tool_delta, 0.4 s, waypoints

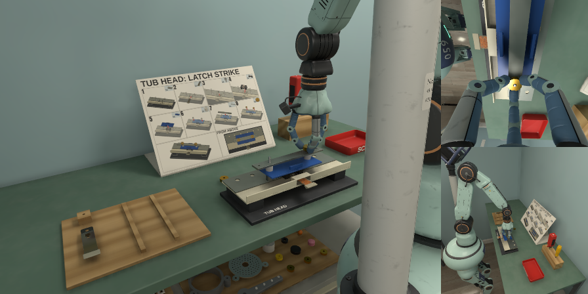R 216 310 727, 0 100 0, -3 0 100, 19, tips 0 -17 147, 15 9 146, -15 8 147. Base. Camera 422, -2 39 92, 100 4 0

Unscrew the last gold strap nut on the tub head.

R500500499500500391485t500514494i485489491m518493491
